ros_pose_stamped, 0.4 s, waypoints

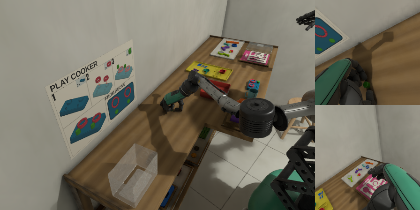R 430 -343 306, 60 48 -64, 69 -72 10, 96, tips 15 -12 123, 21 106 124, 4 106 125, -13 107 122, -28 104 102. L 630 416 -4, -1 -1 -100, -77 -64 1, 15, tips 18 -26 106, 17 -68 108, 6 -43 74, -10 -40 66, -21 -39 60. Base. Camera 48 1012 650, 61 -53 -60, -66 -75 0
right_pose: {position: {x: 0.4295, y: -0.3425, z: 0.3060}, orientation: {x: -0.833, y: -0.356, z: -0.407, w: 0.116}}
right_gripper: {position: 0.0960}
right_thumb: {thumb_x: 0.0149, thumb_y: -0.0120, thumb_z: 0.1231}
right_index: {index_x: 0.0211, index_y: 0.1056, index_z: 0.1242}
right_middle: {middle_x: 0.0039, middle_y: 0.1063, middle_z: 0.1253}
right_ring: {ring_x: -0.0126, ring_y: 0.1067, ring_z: 0.1216}
right_little: {little_x: -0.0281, little_y: 0.1044, little_z: 0.1022}
left_pose: {position: {x: 0.6297, y: 0.4160, z: -0.0037}, orientation: {x: 0.905, y: -0.425, z: -0.003, w: 0.005}}
left_gripper: {position: 0.0148}
left_thumb: {thumb_x: 0.0176, thumb_y: -0.0257, thumb_z: 0.1063}
left_index: {index_x: 0.0173, index_y: -0.0676, index_z: 0.1077}
left_middle: {middle_x: 0.0065, middle_y: -0.0435, middle_z: 0.0739}
left_ring: {ring_x: -0.0100, ring_y: -0.0401, ring_z: 0.0658}
left_little: {little_x: -0.0215, little_y: -0.0393, little_z: 0.0598}
base: {forward: 0.0000, left: 0.0000, turn_left: 0.000}

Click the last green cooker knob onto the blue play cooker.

right_pose: {position: {x: 0.4297, y: -0.3426, z: 0.3059}, orientation: {x: -0.833, y: -0.356, z: -0.407, w: 0.116}}
left_pose: {position: {x: 0.6281, y: 0.4174, z: -0.0010}, orientation: {x: 0.905, y: -0.425, z: -0.004, w: 0.005}}
left_gripper: {position: 0.0060}
left_thumb: {thumb_x: 0.0176, thumb_y: -0.0307, thumb_z: 0.1063}
left_index: {index_x: 0.0184, index_y: -0.0600, index_z: 0.1078}
left_middle: {middle_x: 0.0057, middle_y: -0.0435, middle_z: 0.0739}
left_ring: {ring_x: -0.0101, ring_y: -0.0406, ring_z: 0.0657}
left_little: {little_x: -0.0212, little_y: -0.0393, little_z: 0.0598}
base: {forward: 0.0000, left: -0.0002, turn_left: 0.000}
